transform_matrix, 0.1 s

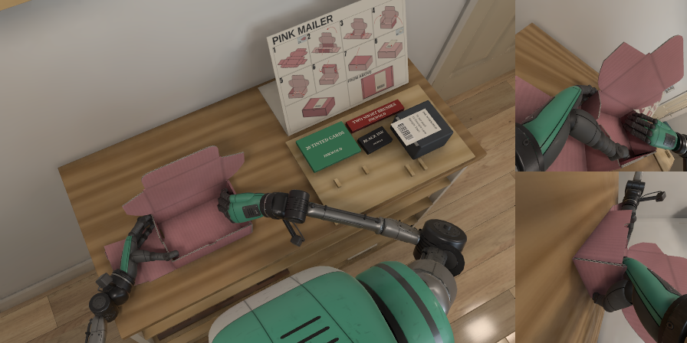R 503 -92 828, 74 -2 -67, 2 100 -1, 14, tips 15 32 124, 21 63 125, 3 61 126, -13 58 122, -27 59 109. L 490 102 852, 0 -99 -10, -100 -1 7, 96, tips 31 18 119, 22 -115 119, 4 -113 122, -13 -114 117, -26 -104 102. Base. Camera 38 92 2004, 39 -21 -90, -46 -89 1
right matrix: -0.672 0.016 0.740 0.503 0.005 1.000 -0.017 -0.092 -0.740 -0.008 -0.672 0.828; gripper: 0.014; thumb: 0.015 0.032 0.124; index: 0.021 0.063 0.125; middle: 0.003 0.061 0.126; ring: -0.013 0.058 0.122; little: -0.027 0.059 0.109
left matrix: 0.073 -0.997 0.002 0.490 -0.103 -0.009 -0.995 0.102 0.992 0.072 -0.103 0.852; gripper: 0.096; thumb: 0.031 0.018 0.119; index: 0.022 -0.115 0.119; middle: 0.004 -0.113 0.122; ring: -0.013 -0.114 0.117; little: -0.026 -0.104 0.102
base: 0.000 0.000 0.000

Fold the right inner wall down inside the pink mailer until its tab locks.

right matrix: -0.669 0.016 0.743 0.504 0.126 0.988 0.093 -0.093 -0.732 0.156 -0.663 0.830; gripper: 0.000; thumb: 0.019 0.062 0.110; index: 0.020 0.048 0.119; middle: 0.005 0.052 0.121; ring: -0.012 0.053 0.120
left matrix: 0.060 -0.998 -0.007 0.489 -0.094 0.002 -0.996 0.101 0.994 0.060 -0.094 0.842; thumb: 0.015 0.018 0.120; index: 0.021 -0.111 0.120; middle: 0.004 -0.111 0.122; ring: -0.012 -0.114 0.118; little: -0.028 -0.105 0.102
